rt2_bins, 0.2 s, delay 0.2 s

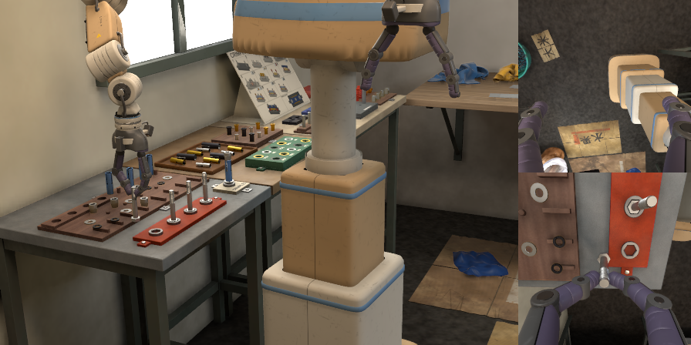R 217 -407 105, 1 -1 -100, -8 100 -1, 6, tips 0 -12 145, 0 11 146. L 294 285 414, 0 0 -100, 0 -100 0, 126, tips 0 75 146, 0 -74 147. Base. Camera 1383 713 641, -79 -53 -30, -54 84 -3

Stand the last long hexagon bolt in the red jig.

0 125 138 125 128 128 128 255 128 128 128 128 128 128 128 128 128 128 128 128 0 128 128 128 128 128 128 128 128 128
